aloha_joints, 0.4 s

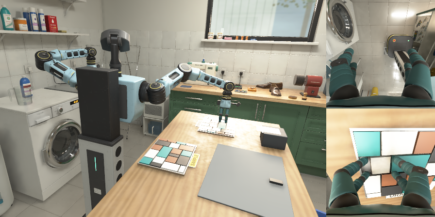R joints 111 9 114 72 53 74 -70, 423 -586 27, -13 0 -99, -99 -1 13, 52, tips 19 -34 130, 19 34 131, -19 34 131, -19 -34 130. L joints 37 121 -12 128 -53 96 -63, 300 349 200, -1 1 -100, 0 -100 -1, 112, tips 19 66 131, 19 -66 131, -19 -66 131, -19 66 131. Torso joints 637. Base. Camera -899 -647 522, 89 33 -32, 36 -93 3
[0.652, 2.114, -0.205, 2.238, -0.918, 1.670, -1.101, 1.00, 0.019, 0.066, 0.131, 0.019, -0.066, 0.131, -0.019, -0.066, 0.131, -0.019, 0.066, 0.131, 1.942, 0.159, 1.992, 1.249, 0.930, 1.300, -1.218, 0.47, 0.019, -0.034, 0.130, 0.019, 0.034, 0.131, -0.019, 0.034, 0.131, -0.019, -0.034, 0.130, 0.637, 0.000, 0.000, 0.000]

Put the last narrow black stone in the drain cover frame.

[0.654, 2.114, -0.207, 2.238, -0.917, 1.670, -1.101, 1.00, 0.019, 0.066, 0.131, 0.019, -0.066, 0.131, -0.019, -0.066, 0.131, -0.019, 0.066, 0.131, 1.973, 0.148, 1.963, 1.265, 0.911, 1.317, -1.236, 0.43, 0.019, -0.030, 0.131, 0.019, 0.029, 0.131, -0.019, 0.029, 0.131, -0.019, -0.030, 0.131, 0.637, 0.000, 0.000, 0.000]
